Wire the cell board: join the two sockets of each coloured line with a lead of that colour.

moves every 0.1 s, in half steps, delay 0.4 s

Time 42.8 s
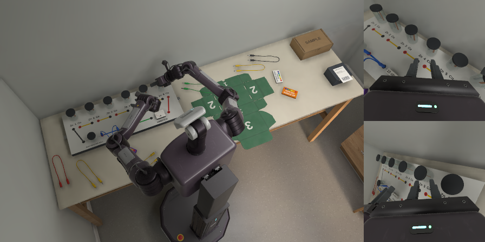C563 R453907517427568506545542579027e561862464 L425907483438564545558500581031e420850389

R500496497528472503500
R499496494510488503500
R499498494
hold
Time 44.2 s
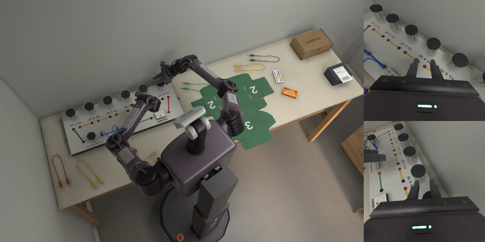C563 R454907520423564497497500600027e559855468 L425907482438564545559500581031e420850389

B500499500
B498494500
B496486500
R504496498 L505496496 B494478500
B492471500
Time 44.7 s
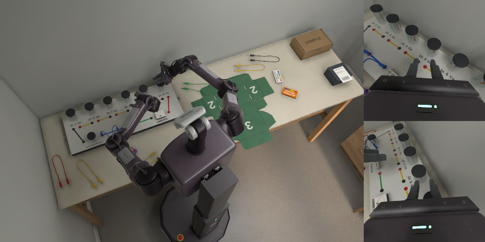C563 R454907520423564497497500600027e560855468 L425907482438564545559500581031e419850389

B490464499
B488459499
B487454500
B486450500
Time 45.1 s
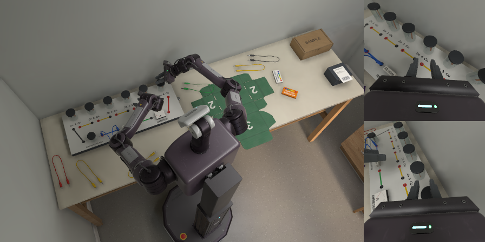C563 R460906523423564498497500600027e565855470 L431906484438564545559500581031e425850391

B485446500
B484444500
B484443500
B484443499
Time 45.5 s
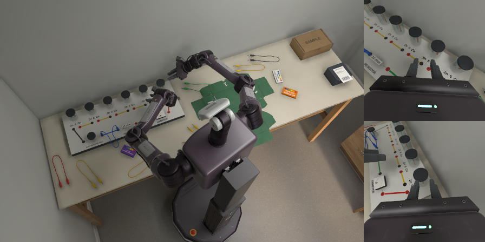C563 R482906531423564498497500600027e588855479 L453906493438564545559500581031e448850400

B484443499
B485444500
B486447500
B486451499
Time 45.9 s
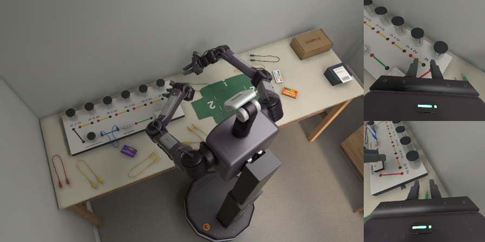C563 R508906540423564498497500600027e613855488 L479906502438564545559500581031e473850409

B487456499
B489461500
B491467500
B493474500
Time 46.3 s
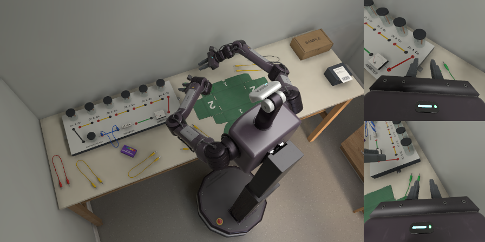C563 R531907549423564498497500600027e636855496 L502906511438564545559500581031e496850418

B494481500
B496488500
hold
hold
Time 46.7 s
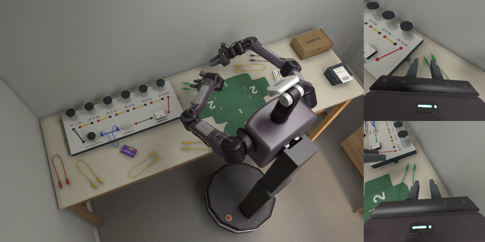C563 R546906555423564498497500600027e651855502 L517906517438564545559500581031e511850423

hold
hold
hold
hold
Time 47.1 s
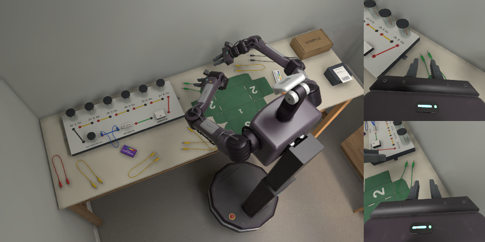C563 R549906555423564498497500600027e654855503 L520906517438564545559500581031e514850424

hold
hold
hold
L498502496
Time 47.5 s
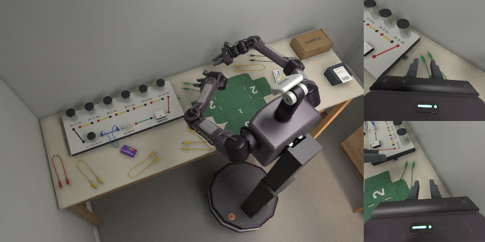C563 R549906556423564498497500600027e654855503 L520906518438564545559500581031e514850424

L500510497500498500500
R502498497 L501526496
L501544496
L498560496
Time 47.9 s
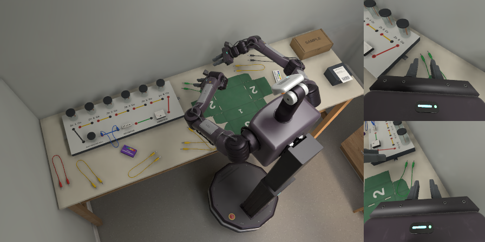C563 R549906555423564498497500600027e654855503 L520907518438564545559500581031e514850424

L498564496
L500556497
L500542497
L501524496
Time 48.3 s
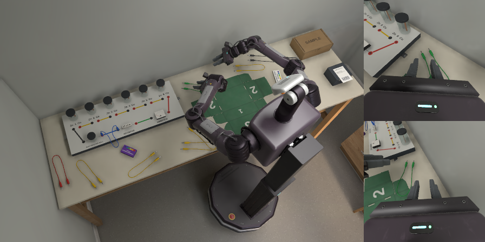C563 R549906556423564498497500600027e654855503 L520915518437564544558500581031e515851425

L501510496
hold
hold
hold
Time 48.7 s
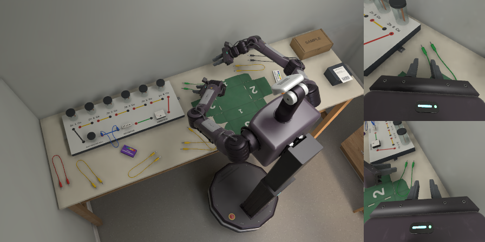C563 R549906556423564498497500600027e654855503 L519927518437564544558500581031e517852426

L497500498
L490504503
L477512511
L466520520
L457528526
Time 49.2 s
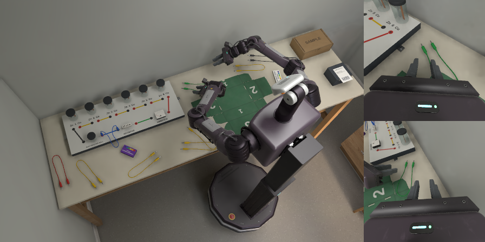C563 R549906556423564498497500600027e654855503 L519927518438564544558500581031e517852426

L455532529
L458530527
L465526521
L477514511
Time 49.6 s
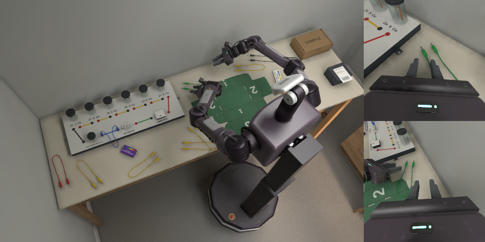C563 R549906556423564498497500600027e654855503 L512932522437564544558500582031e520851428

L489506502
hold
hold
L498498496500500500469
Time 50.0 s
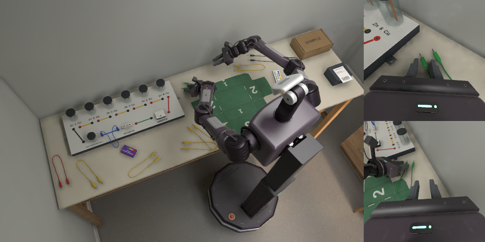C563 R549906556423564498497500600027e655855503 L504938528438564544558500581031e526853431

hold
hold
hold
hold
hold
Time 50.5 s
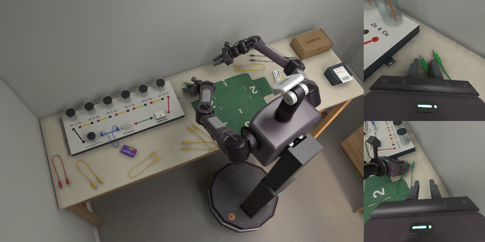C563 R549906556423564498497500600027e654855503 L504938528438564544558500581031e527853431

hold
hold
L501488496
L501470496
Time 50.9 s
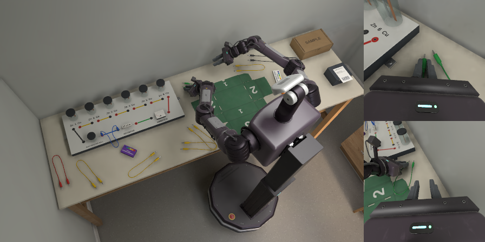C563 R549906556423564498497500600027e654855503 L504938528438564545558500581011e527853431

R499498494 L501440496
R494498491500504500500 L497418493501502498500
R475504472500518497500 L486426478505506494500
R456510451500534493503 L473450458507512487500
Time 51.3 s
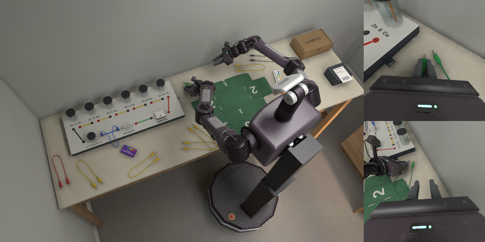C563 R549906556423564498497500600027e654855503 L504936528438564544558500581011e525851431

R434516430500546493500 L453480432510522483500
R418516419502554497500 L440502412512530477500
R414520414503558500500 L444512413512530477500
R418522416503556502500 L459510431510524480500
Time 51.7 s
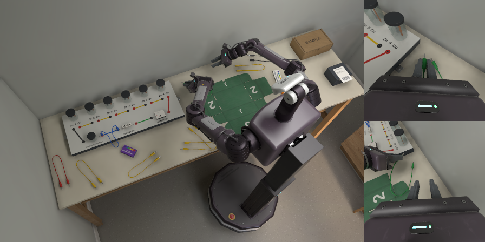C563 R544908551425566508511501599027e656860500 L501921524443566549562495578011e509843423

R433532429502550504500 L478504462507514487500
R451542448502542504500 L492500487504506495500
R477552471502524504500
R494552491503508502500
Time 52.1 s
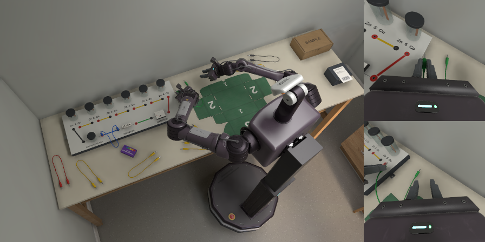C563 R525913532436566538551499586030e648872492 L489922507466568564574478563011e490835399

R501540498502502501500
R501522498
R502510497
hold
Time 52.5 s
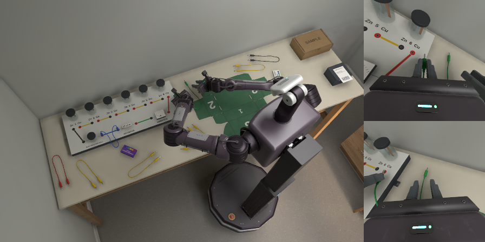C563 R518924525444565551567500574030e639875487 L488923506469568566575475561011e488835396

hold
hold
hold
hold
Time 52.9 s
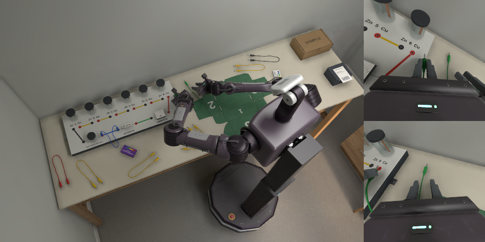C563 R518927525443564552567500574030e638875487 L488923505469568566575475561011e488835396

R503498502 L504498501
R505498504 L506498502
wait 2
R500500503e490504493
R496504509
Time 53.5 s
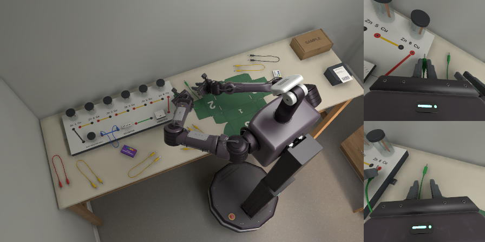C563 R518927525443564551567500574030e639875487 L489923506469568566575475561011e488835396

R486512519
R475522531
R466528537
R461532536
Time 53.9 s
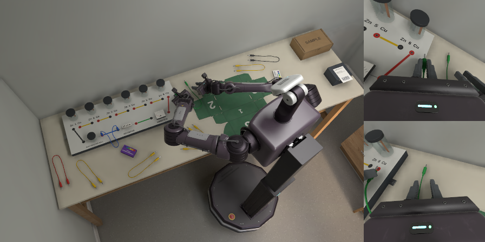C563 R518927526443564551567500574030e638876486 L489923506469568566575475561011e488835396

R464530533 L501498498
R470524528
R483514517
R495504506
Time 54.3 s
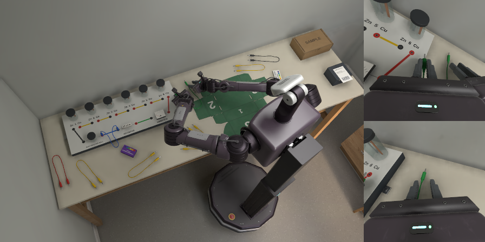C563 R510934535443564551567500574030e626873485 L489923506469568566575475561011e489835396

R503500502
hold
hold
R502500501500500500470
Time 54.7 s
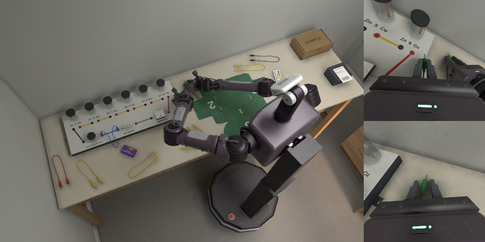C563 R505938539443564551567500574030e618871482 L488923506469568566575475561011e488835396

hold
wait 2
R503500500
hold
hold
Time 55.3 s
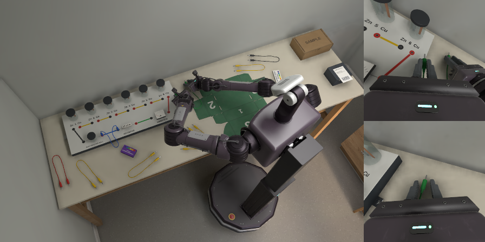C563 R505938539443564551567500574030e617871482 L489923506469568566575475561011e489835396

hold
hold
hold
R502488497
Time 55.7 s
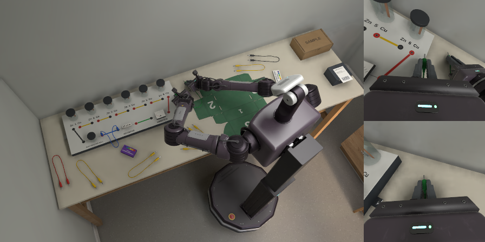C563 R505938539443564552567500574010e617871482 L489923506469568566575475561011e489835396

R502472497
R503440500
R504416498498504503500 L504496498501498498500
R508420489486516509500 L501492498505490486500
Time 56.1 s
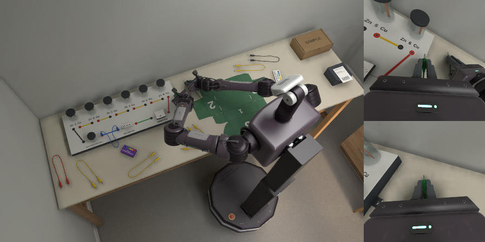C563 R505938539443564551567500574010e617871483 L489923506469568566575475561011e488835396

R509436477472530522500e513522485 L497486500508480471500
R513454462457546536500 L493478500513468455500e497506488
R517466448444560543500 L492472501517460443500
R519470442439568547500 L489466502516454440500
